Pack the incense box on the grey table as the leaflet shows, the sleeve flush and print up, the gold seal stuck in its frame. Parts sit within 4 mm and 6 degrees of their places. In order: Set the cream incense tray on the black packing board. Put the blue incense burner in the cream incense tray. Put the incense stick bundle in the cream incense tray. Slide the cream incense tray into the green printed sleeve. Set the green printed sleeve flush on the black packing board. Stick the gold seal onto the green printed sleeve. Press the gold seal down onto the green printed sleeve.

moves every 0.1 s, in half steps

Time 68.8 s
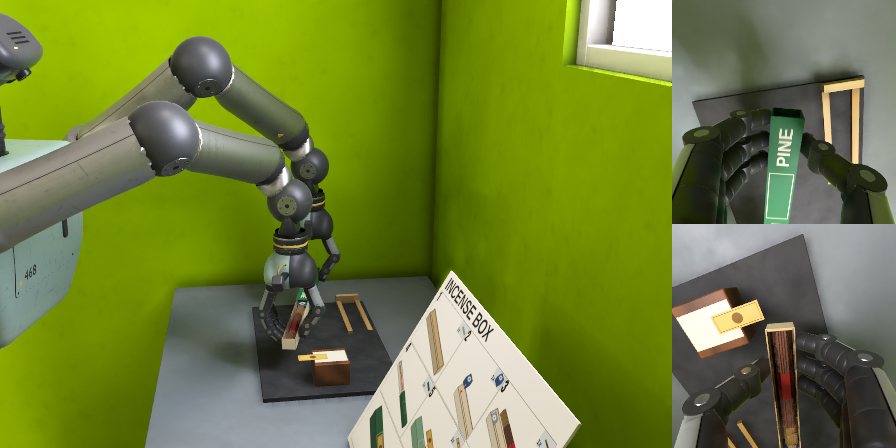C516 R483637561500600500400500509019t500481644i523518646m500517646r477518646e444543500 L488637627500600507600500494022t500521644i523481647m500481646r477481646e445524570

Le485468537
Le485470539
L497498490
L496498478
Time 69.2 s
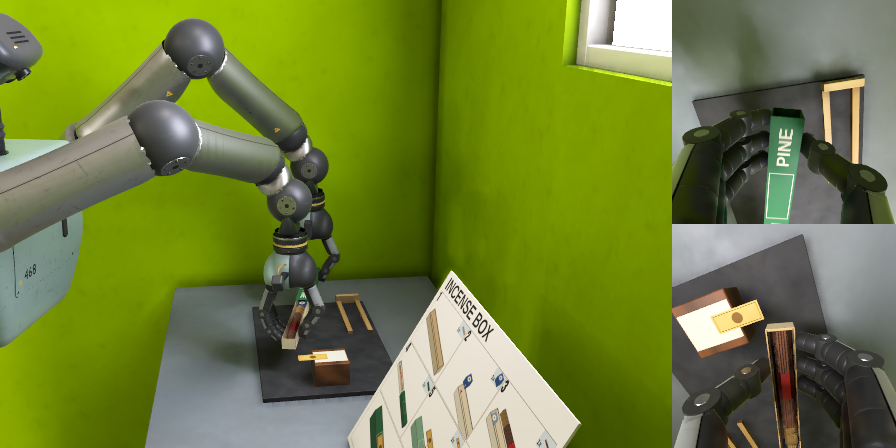C516 R483637562500600500400500509019t500481644i523518646m500517646r477518646e444543500 L488637626500600507600500494022t500521644i523481647m500481646r477481646e441518577

L497498466e501510470
L495498461e501512466
L495500461
L495500461
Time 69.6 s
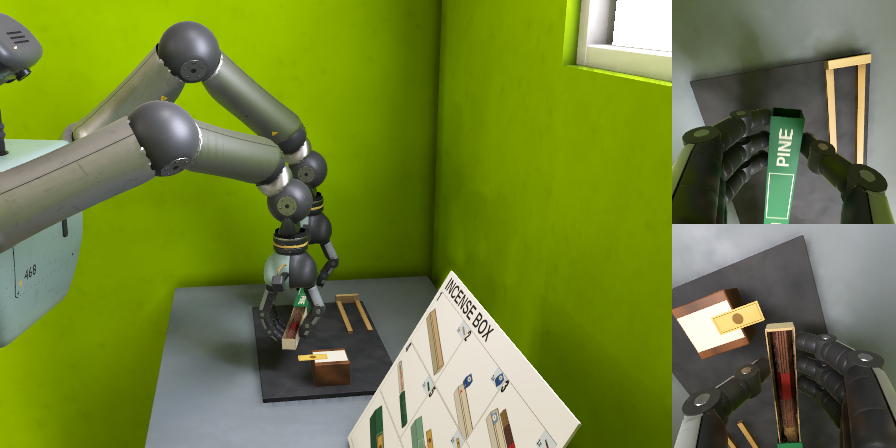C516 R483637561500600500400500509019t500481644i523518646m500517646r477518646e444543500 L488637619500600507600500494022t500521644i523481646m500481646r477481646e440519570

L495500461
L495498461
L495498463e491494491
L495500467e490488503
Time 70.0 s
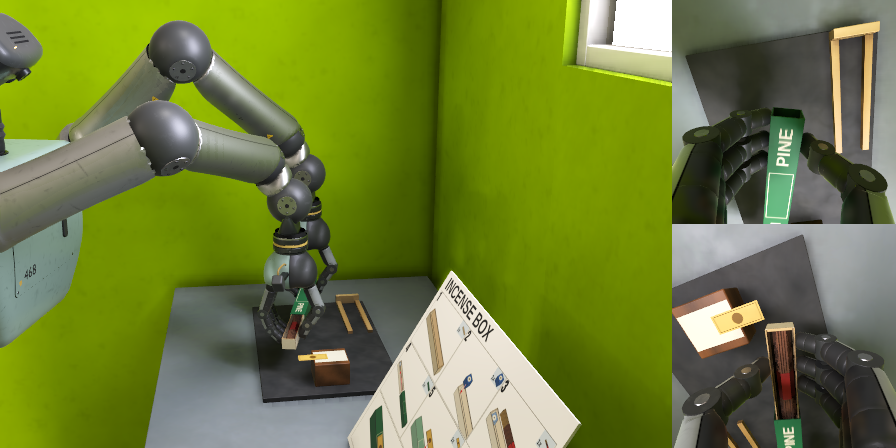C516 R483637561500600500400500509019t500480644i523518646m500517646r477518646e444543500 L487637611500600507600500494022t500521644i523481646m500481646r477480646e438518565

L496500478e493492507
Le500498504
hold
hold
Rt500513496i500493498m500494499r500493498
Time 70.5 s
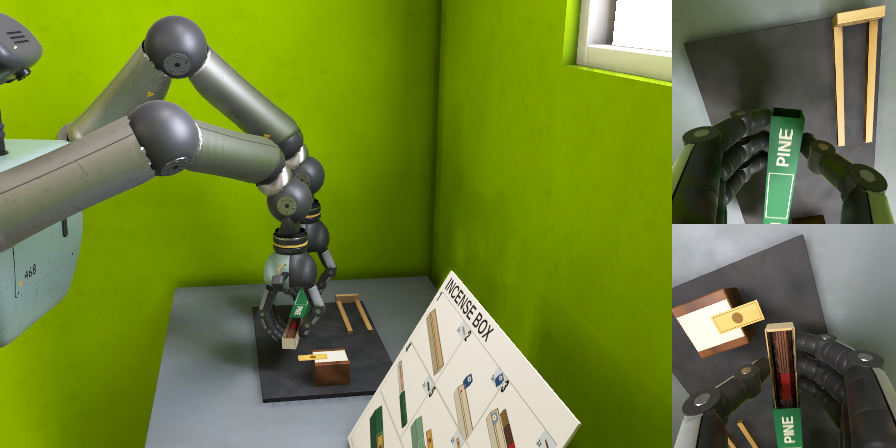C516 R483637562500600500400500509019t500480644i523517646m500517646r477518646e444543500 L487637608500600507600500494022t500521644i523481646m500481646r477480646e436517565

Rt500506498i500497499m500497499r500497499
Rt500500499i500501500m500500499r500501500
Rt500499500m500501500 Li500508497r500508498
Ri500501500r500501500
